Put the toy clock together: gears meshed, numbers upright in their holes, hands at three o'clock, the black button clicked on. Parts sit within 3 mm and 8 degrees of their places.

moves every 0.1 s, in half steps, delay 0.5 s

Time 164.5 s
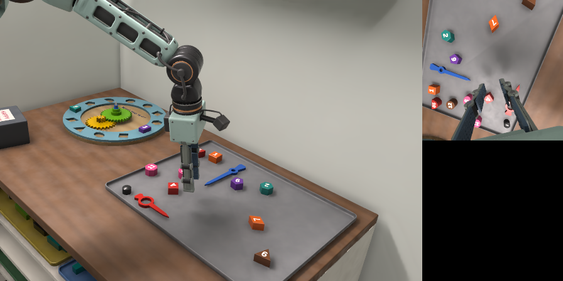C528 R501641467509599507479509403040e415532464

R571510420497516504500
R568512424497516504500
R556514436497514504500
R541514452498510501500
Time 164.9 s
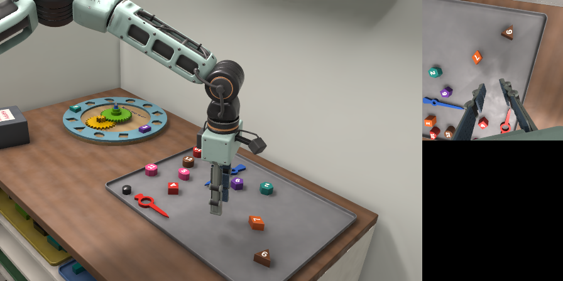C528 R519642446504600504464505407040e436543453

R526510470500506500500
R510504489
hold
R501500502
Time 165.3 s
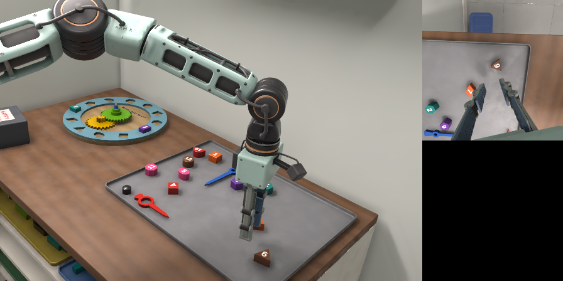C528 R533644430501600502454502411040e448551442

hold
hold
R500510500
R500518500
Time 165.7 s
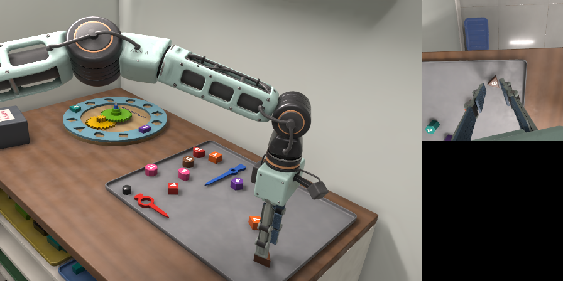C528 R539646423499600501449501414040e454557433

R500524500e499516507
R500522500
R501516502
R502508499
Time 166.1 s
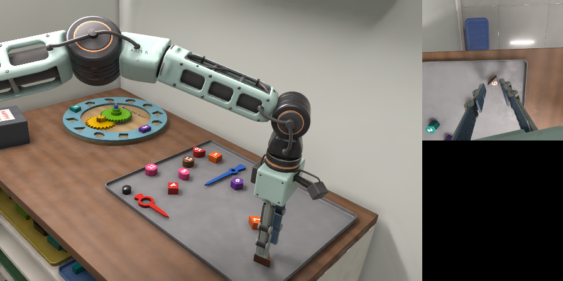C528 R539646423500600501450501414040e454557433

R500502500
hold
hold
R500500500499500498461
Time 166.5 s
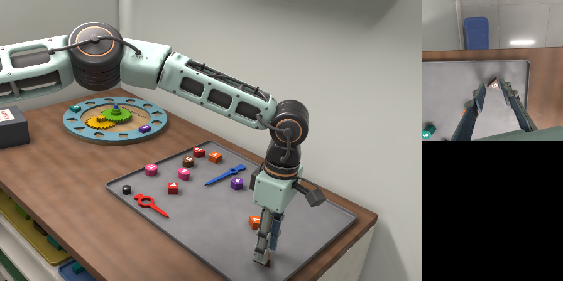C528 R539651423500600501450501414040e454560434

hold
hold
hold
hold
